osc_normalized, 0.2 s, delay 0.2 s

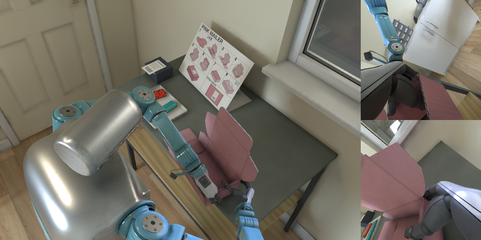R 513 -137 72, 7 99 -14, 92 -12 -37, 74, tips 15 2 125, 21 92 125, 4 91 126. L 416 -138 36, 31 -15 -94, 8 99 -13, 22, tips 12 -17 127, 25 -53 125, 4 -57 124. Base. Camera -59 -551 1173, 41 54 -74, 79 -61 0

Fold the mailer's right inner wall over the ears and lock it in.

[0.003, -0.032, -0.004, 0.020, -0.039, 0.174, -0.53, 0.000, 0.000, 0.000, 0.000, 0.000, 0.000, -0.001, 0.001, -0.008, 0.000, 0.000, 0.000, 0.000, 0.000, 0.000, 0.85, 0.000, 0.000, 0.000, 0.000, 0.000, 0.000, 0.000, 0.000, 0.000, 0.000, 0.000, 0.000]
